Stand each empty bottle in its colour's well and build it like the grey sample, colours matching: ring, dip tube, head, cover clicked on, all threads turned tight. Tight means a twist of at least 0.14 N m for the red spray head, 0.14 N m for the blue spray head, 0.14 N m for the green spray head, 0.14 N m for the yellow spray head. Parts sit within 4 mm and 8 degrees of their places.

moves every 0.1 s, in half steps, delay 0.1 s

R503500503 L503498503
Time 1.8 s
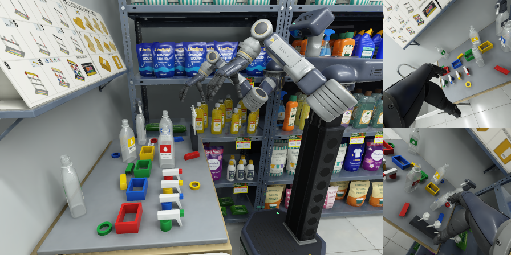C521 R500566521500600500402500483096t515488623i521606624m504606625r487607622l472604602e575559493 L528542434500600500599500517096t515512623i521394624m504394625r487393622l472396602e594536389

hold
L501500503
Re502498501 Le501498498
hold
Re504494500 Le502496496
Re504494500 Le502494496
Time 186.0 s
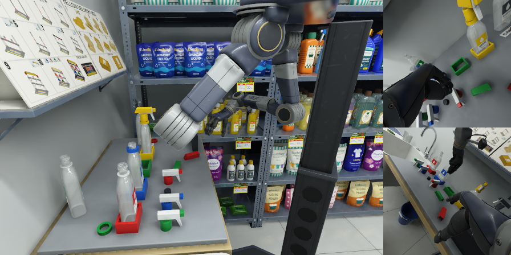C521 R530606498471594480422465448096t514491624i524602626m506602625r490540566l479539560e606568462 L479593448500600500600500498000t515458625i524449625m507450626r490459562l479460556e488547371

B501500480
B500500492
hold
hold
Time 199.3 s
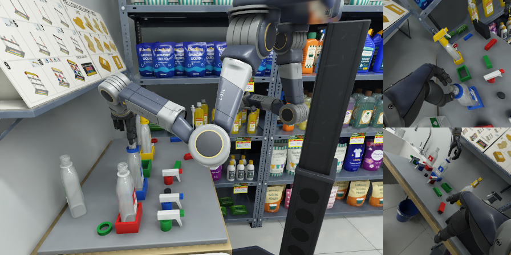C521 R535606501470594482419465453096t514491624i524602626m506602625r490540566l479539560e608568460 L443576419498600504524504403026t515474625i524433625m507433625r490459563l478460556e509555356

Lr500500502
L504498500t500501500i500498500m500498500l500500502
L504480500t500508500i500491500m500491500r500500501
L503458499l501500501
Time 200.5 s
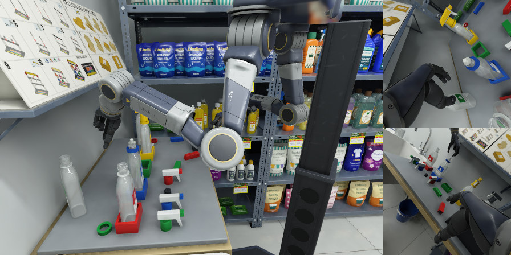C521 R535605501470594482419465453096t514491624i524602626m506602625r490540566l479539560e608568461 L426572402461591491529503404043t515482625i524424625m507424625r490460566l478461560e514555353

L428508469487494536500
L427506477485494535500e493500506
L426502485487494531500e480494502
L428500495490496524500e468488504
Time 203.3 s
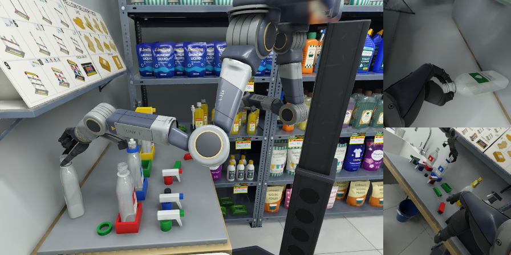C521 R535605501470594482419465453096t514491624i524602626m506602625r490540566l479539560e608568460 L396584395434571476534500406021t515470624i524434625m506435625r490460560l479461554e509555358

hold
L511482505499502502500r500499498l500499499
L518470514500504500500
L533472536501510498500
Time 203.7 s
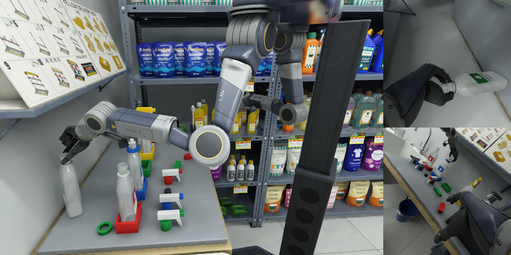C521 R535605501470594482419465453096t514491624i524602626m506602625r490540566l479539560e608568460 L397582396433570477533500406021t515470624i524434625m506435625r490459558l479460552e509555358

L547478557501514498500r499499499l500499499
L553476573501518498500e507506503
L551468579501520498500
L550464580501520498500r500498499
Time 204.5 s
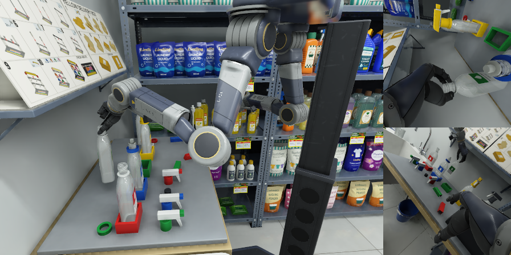C521 R535605501470594482419465453096t514491624i524602626m506602625r490540566l479539560e608568460 L417569427431573496507500400021t515470624i524434625m506435625r490457556l478459551e509557360

L562484579502520496500
L563490575501520498500
L565498572501520498500
L558504562501518498500
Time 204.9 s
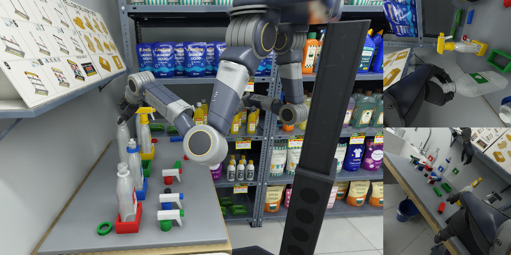C521 R535606501470594482419465453096t514491624i524602626m506602625r490540566l479539560e608568460 L431567445433574506492501400021t515470624i524434625m506435625r490457556l478459551e507557363

L551510553501516498500
L540516539501512498500
L526518524501508498500
L513510510
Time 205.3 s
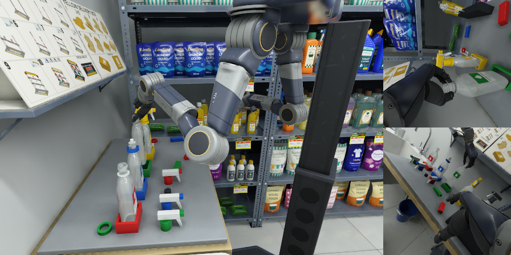C521 R535606501470594482419465453096t514491624i524602626m506602625r490540566l479539560e608568460 L440570456435575513481501402021t515470624i524434625m506435625r490457556l478459551e508559366

L506502502500502500500
hold
hold
hold
hold
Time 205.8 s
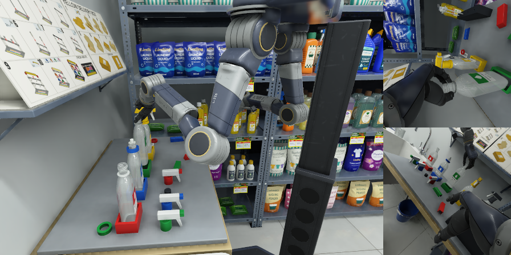C521 R535606501470594482419465453096t514491624i524602626m506602625r490540566l479539560e608568460 L441571457435575514480501402021t515470624i524434625m506435625r490457556l478459551e508560367

hold
L501500498
hold
L503498499
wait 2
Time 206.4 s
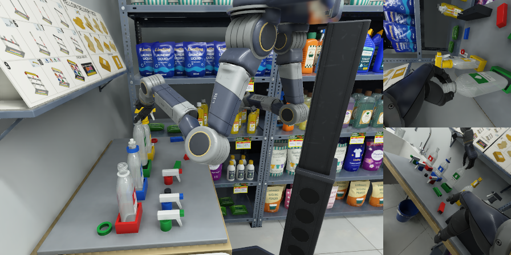C521 R535606501470594482419465453096t514491624i524602626m506602625r490540566l479539560e608568460 L441571456435575514480501402021t515470624i524434625m506435625r490457556l478459551e508560367

L503504499t501489497m500506497
L504512500
L504516500
L503518499
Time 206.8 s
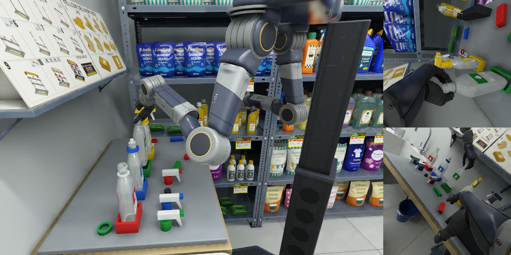C521 R535606501470594482419465453096t514491624i524602626m506602625r490540566l479539560e608568460 L441572456435575514480501402021t515471624i524435625m506435625r490457556l478459551e509560367

L503524499
L503530499
L503532499e513506499
L503530499
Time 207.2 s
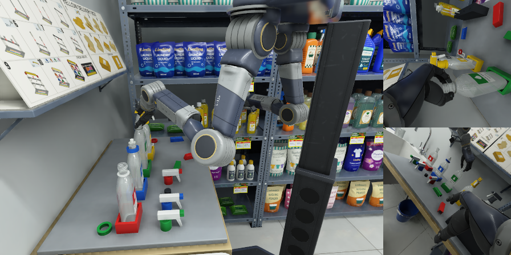C521 R535606501470594482419465453096t514491624i524602626m506602625r490540566l479539560e608568460 L441578456435575514480501402021t515471624i524435625m506436625r490457556l478459551e513562368

L503526499
L503518499
hold
L503500499
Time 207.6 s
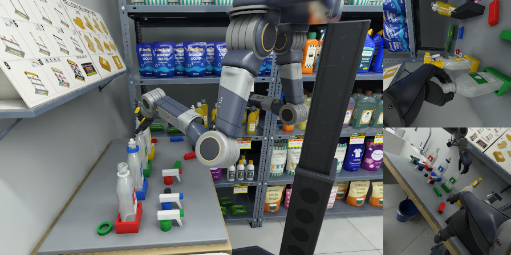C521 R535605501470594482419465453096t514491624i524602626m506602625r490540566l479539560e608568460 L441583456435575514480501402021t515471624i524435625m506436625r490457556l478459551e515563368

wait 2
Lt500494498i499503499m500503499
L502496501t499500500i500501500m500501500
Lt500501500i500498500m500498500
Lt500502500i500497500m500497500
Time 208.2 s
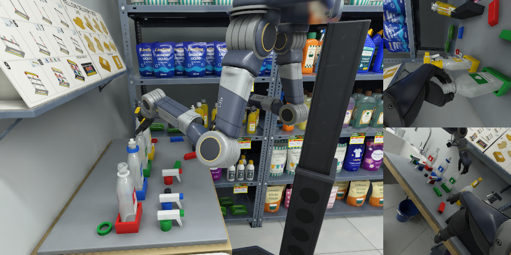C521 R535606501470594482419465453096t514491624i524602626m506602625r490540566l479539560e608568460 L441583456435575514480501402023t515473625i524435625m506435625r490457556l478459551e515563368

Lt500503500i500496500m500496500
Lt500508500i500492500m500492500r500501502l500501501
Lm500493500r500503503l501503503
Lr500501505l500502505
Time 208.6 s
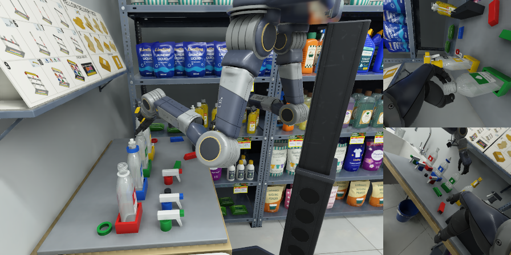C521 R535606501470594482419465453096t514491624i524602626m506602625r490540566l479539560e608568460 L441583456435575514480501402035t515478625i524428625m506428625r490458557l478459552e515563368

Lr500501503l500501503
L503492499t500505500i500496500m500496501r500500502l500500502
L503472499t500511500i500490500m500490501r500500504l501500502
L501454494
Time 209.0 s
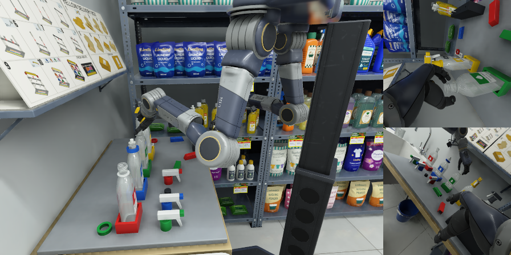C521 R535606501470594482419465453096t514491624i524602626m506602625r490540566l479539560e608568460 L441582456435575514480501402045t515483625i524423625m506423625r490459561l478461556e515563368

L492444479
L479446458r500500502l500500502
L466466431
L460490411500496496500r500501501
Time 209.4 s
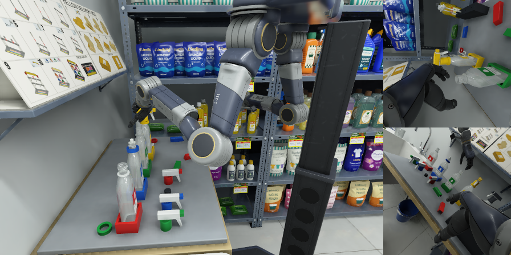C521 R535606501470594482419465453096t514491624i524602626m506602625r490540566l479539560e608568460 L438571450435575514480501402061t515491625i524415625m506416626r490459565l479461558e510559364

L459508404497492488500r500501501l500500501
L462518405495488481500e493478466
L465526409496486479500e493478471
L469534410497486477500e499484478
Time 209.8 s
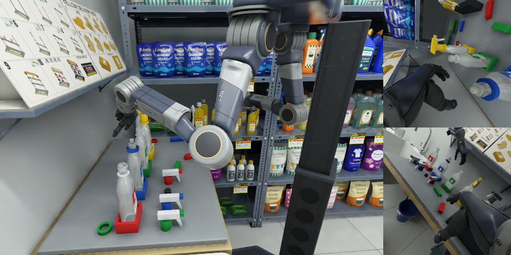C521 R535605501470594482419465453096t514491624i524602626m506602625r490540566l479539560e608568460 L429574429443582509487501401062t515492625i524415625m506416626r490460566l478461559e510556357

L475542411497484477500e501488483
L481548413497484477500e500490485
L486554416499486478500e501492487
L490558417499486478500e500494489
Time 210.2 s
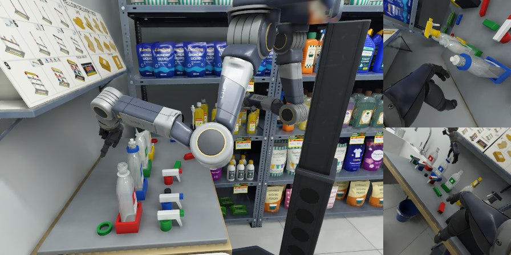C521 R535606501470594482419465453096t514491624i524602626m506602625r490540566l479539560e608568461 L424584410458591501498501400062t515492625i524415625m506416626r490460566l478461560e510553353

L494564419500484476500e497494492
L498568423501484477500e495494496
L502570429501486478500
L507572433501486478500
